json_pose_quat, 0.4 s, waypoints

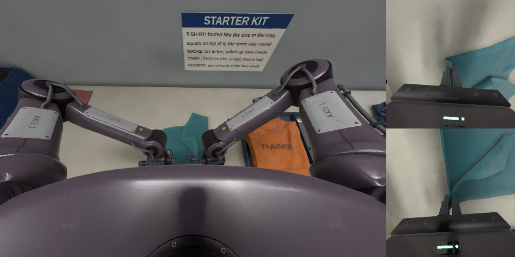R 255 -64 51, 13 4 -99, 99 0 13, 5. L 251 116 52, 13 -2 -99, 99 1 13, 3. Base. Head 0 63. Camera 118 1 717, 45 0 -89, 0 -100 0
{"right": {"position": [0.255, -0.064, 0.051], "rotation": [0.032, 0.703, 0.708, 0.059], "gripper": 0.005}, "left": {"position": [0.251, 0.116, 0.052], "rotation": [0.056, 0.703, 0.707, 0.039], "gripper": 0.003}, "base": [0.000, 0.000, 0.000], "head": [-0.001, 1.100]}

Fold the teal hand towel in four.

{"right": {"position": [0.217, -0.063, 0.037], "rotation": [0.017, 0.707, 0.707, 0.020], "gripper": 0.004}, "left": {"position": [0.213, 0.116, 0.038], "rotation": [0.019, 0.705, 0.709, 0.021], "gripper": 0.000}, "head": [0.001, 1.099]}
